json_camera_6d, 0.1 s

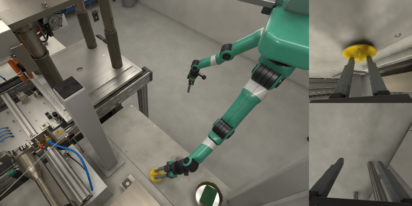R 296 -127 1557, 0 59 81, -48 71 -52, 80. L 11 405 1084, -69 42 59, -1 81 -59, 28. Base. Camera 1946, 0 -59 -81
{"right": {"position": [0.296, -0.127, 1.557], "rotation": [0.876, 0.391, -0.281, -0.482, 0.706, -0.519], "gripper": 0.080}, "left": {"position": [0.011, 0.405, 1.084], "rotation": [0.724, 0.414, 0.552, -0.012, 0.807, -0.590], "gripper": 0.028}, "base": [0.000, 0.000, 0.000]}

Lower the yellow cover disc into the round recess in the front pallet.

{"right": {"position": [0.296, -0.128, 1.557], "rotation": [0.876, 0.391, -0.282, -0.482, 0.706, -0.519], "gripper": 0.080}, "left": {"position": [0.012, 0.406, 1.085], "rotation": [0.728, 0.411, 0.548, -0.011, 0.807, -0.590], "gripper": 0.028}, "base": [0.000, 0.000, 0.000]}
